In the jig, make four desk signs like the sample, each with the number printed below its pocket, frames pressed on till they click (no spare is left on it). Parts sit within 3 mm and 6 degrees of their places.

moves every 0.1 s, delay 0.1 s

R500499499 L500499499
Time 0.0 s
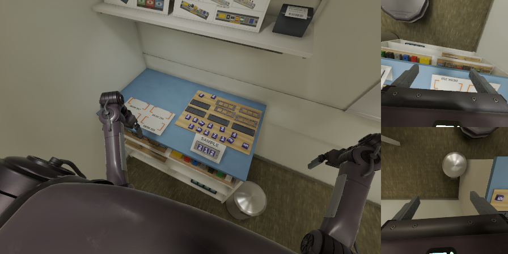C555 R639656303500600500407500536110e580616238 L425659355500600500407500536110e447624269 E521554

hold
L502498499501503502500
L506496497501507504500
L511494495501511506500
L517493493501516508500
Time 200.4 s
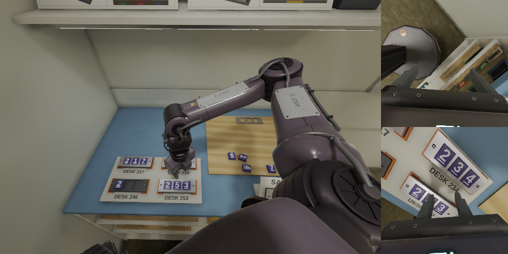C546 R494646325500600500575500566044e560550338 L448655250488599500437493578110e463618165 E466546

R560500507500521499500e562502471
R559500507500521500500
R558500508500522500500
R559500508500522499500
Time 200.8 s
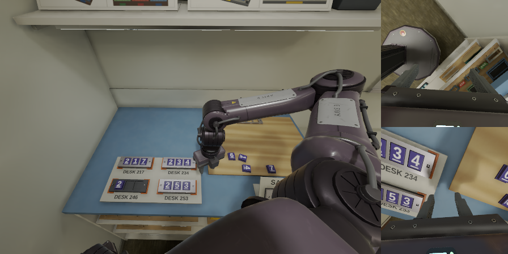C546 R520647329500600500593500538044e589552324 L448656250488599500437493578110e463618165 E466546

R559499508500521499500
R557500507500521499500
R555502506500520500500
R547503506500517500500
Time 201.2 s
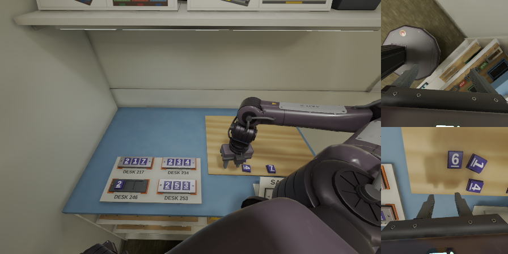C546 R546647333500600499600500505044e608555302 L447656251488599500438493578110e463618165 E466546

R536503504500513499500
R521501503501508499500
R510500501
R503500500500501499500
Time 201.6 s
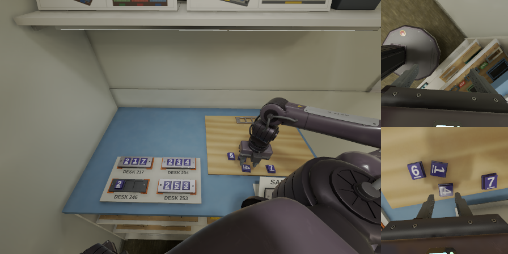C546 R562649335500600500599500485044e614556290 L447656251488599500438493578110e463618166 E466546

hold
R500500499500500500500
hold
R500499498
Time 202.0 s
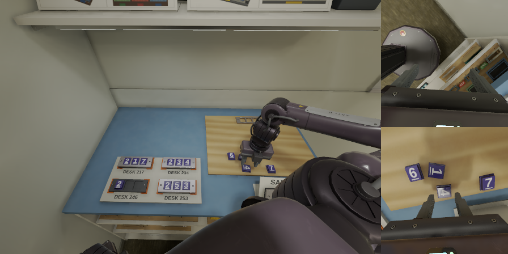C546 R563649336500600500599500484044e614556289 L447656251488599500437493578110e463618165 E466546

R500500498
R499506499
R499512499
R499514499
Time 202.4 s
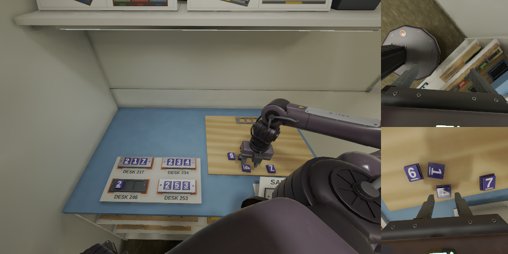C546 R563650336500600499599500484044e614556290 L447656251488599500438493578110e463618166 E466546

R499513499
R500509499
R500505498501500500460
R499502499501500500460
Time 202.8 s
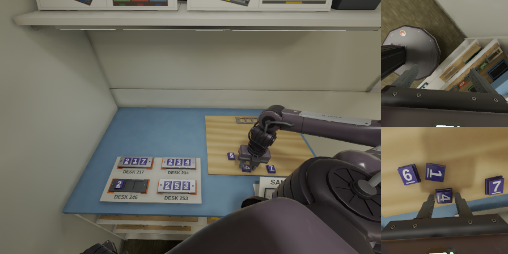C546 R563656336500600499599499484044e613555292 L447656251488599500437493578110e463618165 E466546

R500500499500500500460
R500499499
R500499499500500500468
hold
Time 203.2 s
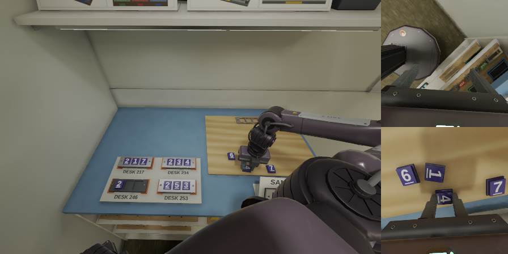C546 R563657336500600500599500484032e613555292 L447656251488599500437493578110e463618165 E466546

R500498499
R500492499
R499486498
R497484498500499500500
R492483498500497500500
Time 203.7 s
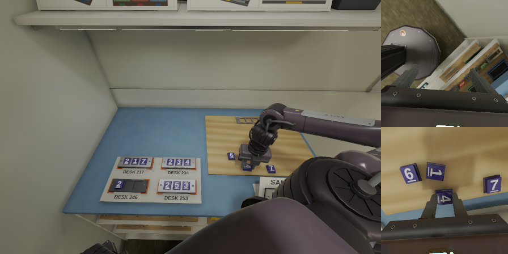C546 R563653335500600500599500484032e613555291 L447656251488599500437493578110e463618165 E466546

R481485496500493500500
R468489494500488500500
R454493492500482500500
R445496490500479500500
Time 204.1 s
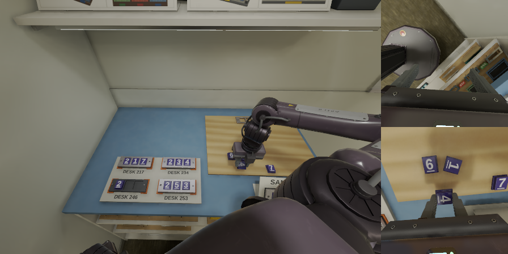C546 R552647334500600500600500498032e611555296 L447656251488599500438493578110e463618166 E466546

R440498490500477500500
R439499489500476500500
R438499489500476501500
R438499489500477501500
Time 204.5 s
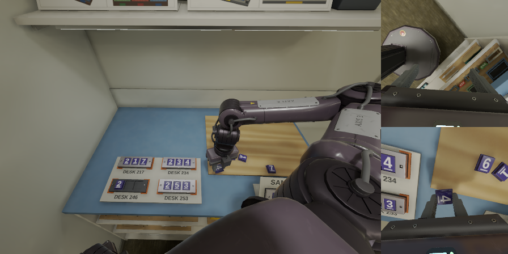C546 R526647330501600500594499534032e596554317 L447656251488599500437493578110e463618165 E466546

R438499489500477500500e438498540
R438499488500476500500e434495533
R438498489500476501500e432491524
R438499489500476501500e431491516
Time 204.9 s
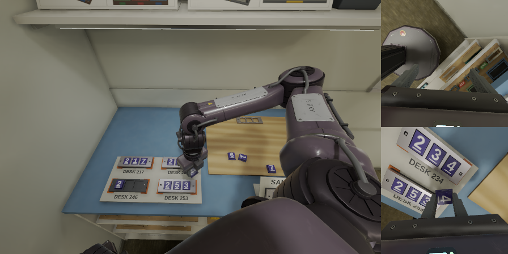C546 R498647325501600500576500565032e570553335 L448655250488599500437493578110e463618165 E466546

R438499489500476501500e433493509
R439499489500476500500e434498502
R438498489500476501500
R439500489500477501500e437495489
